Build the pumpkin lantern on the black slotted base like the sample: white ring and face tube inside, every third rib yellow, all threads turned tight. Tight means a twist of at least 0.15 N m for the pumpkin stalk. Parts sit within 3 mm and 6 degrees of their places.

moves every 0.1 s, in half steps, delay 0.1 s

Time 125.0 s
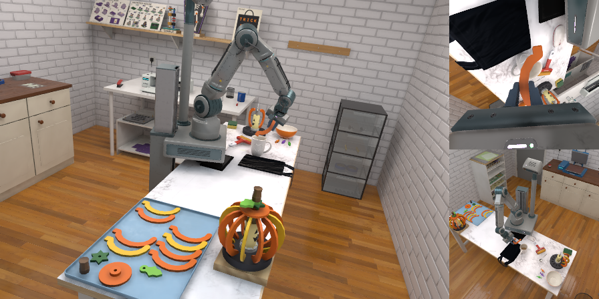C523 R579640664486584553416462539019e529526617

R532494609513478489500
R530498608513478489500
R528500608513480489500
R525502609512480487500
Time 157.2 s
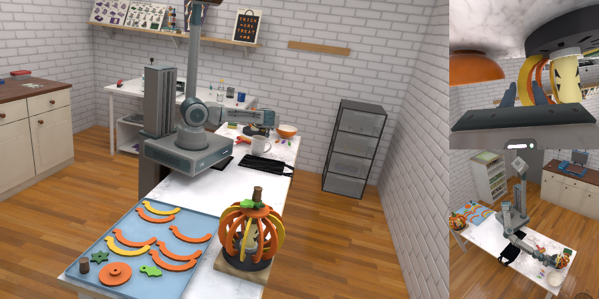C523 R596668776511533594401494513033e566621640

R514472437
R515458417499502504500
R516450407496504505500
R514450400496504507500
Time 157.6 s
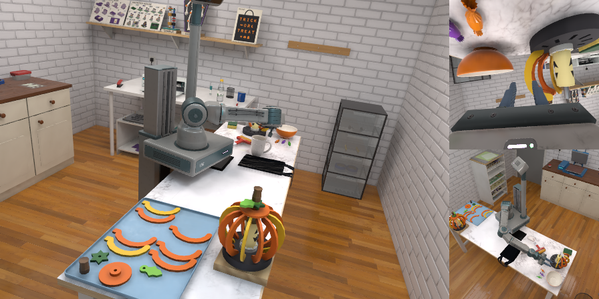C523 R599662761512534593401493515033e571615628

R510454399495506511500
R507462396494508515500
R501468394491510516500
R497472391491510518500
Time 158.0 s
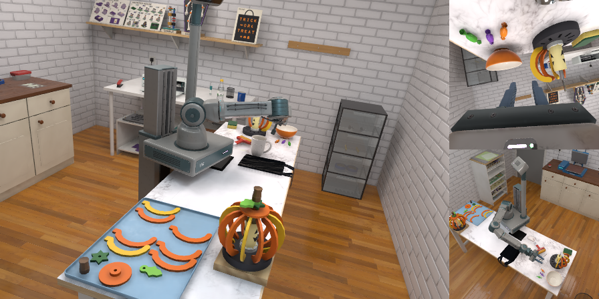C523 R601652739514539591403485521033e573599608

R494478390490512520500
R488482389492512523500
R483486389492512523500
R481492389490512520500
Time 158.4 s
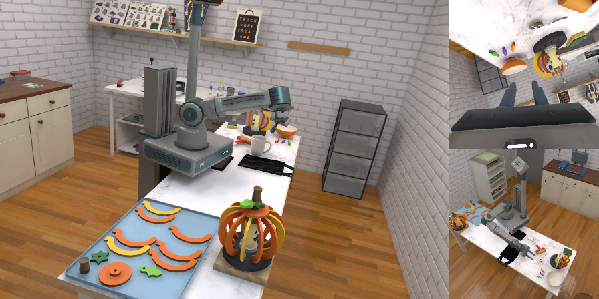C523 R600648715515547587409473531033e569583590

R480496388490512520500
R475498389490512520500
R473500390490512522500
R471502390490512522500
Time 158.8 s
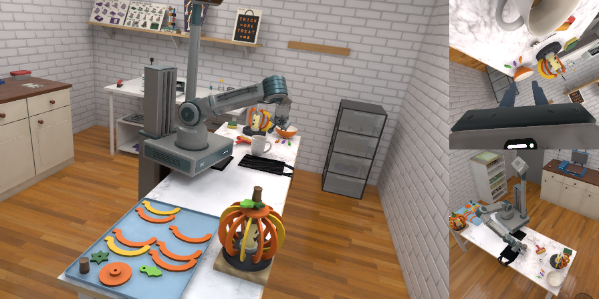C523 R595647691516555582417463541033e560570574

R469504389490512520500
R468504391492512521500
R468504393492512521500e437450459
R466504393490512520500e433448466
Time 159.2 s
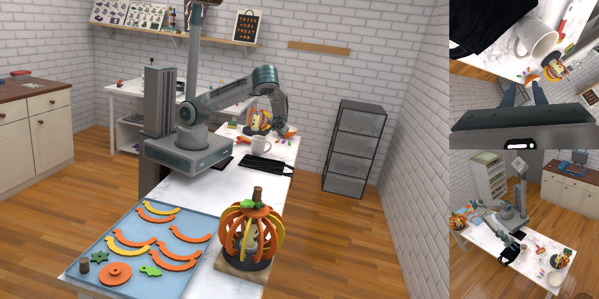C523 R588648667514563576428454552033e547560561

R464506392490512520500
R463508390490512522500
R462506392490512522500
R459506395490512520500
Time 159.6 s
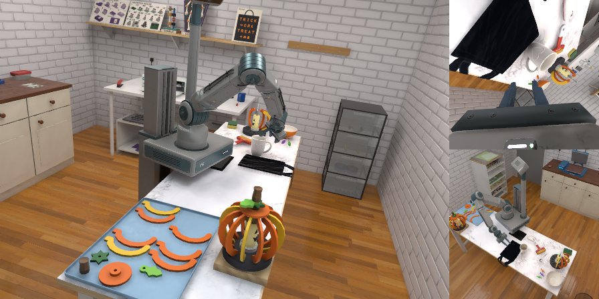C523 R581649644511571570441448562033e533550554

R459506395490514520500
R457506394490512520500
R455506396490512520500
R453508395492512523500
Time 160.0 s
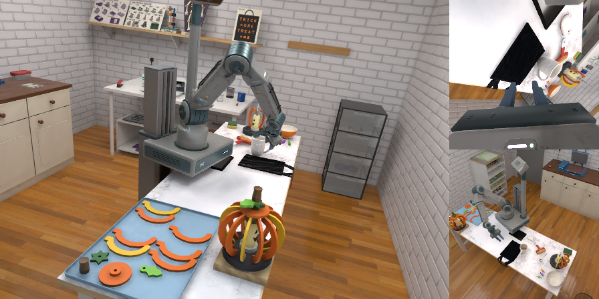C523 R572651621507577564455445571033e518542551

R450508397492512523500
R450508399490512520500
R445508399488512520500
R443506399490512520500
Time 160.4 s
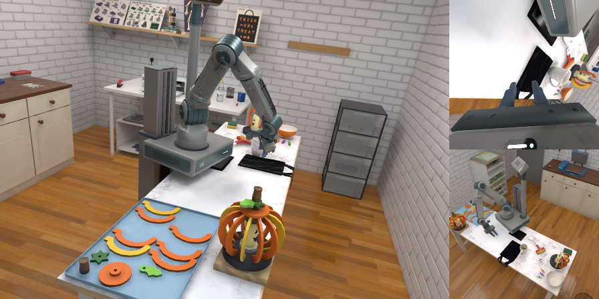C523 R561652599500581558471444578033e508536552

R443506401490512520500
R441508400490512522500
R438508402490512522500
R438508402490512520500
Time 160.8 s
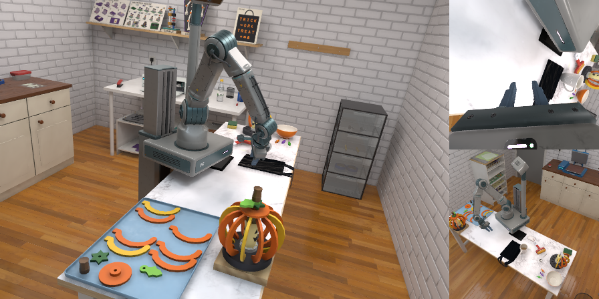C523 R548654578493585553487447584033e501533553

R436508403490512520500
R435508405490512522500
R435508405488512521500
R433508406488512521500
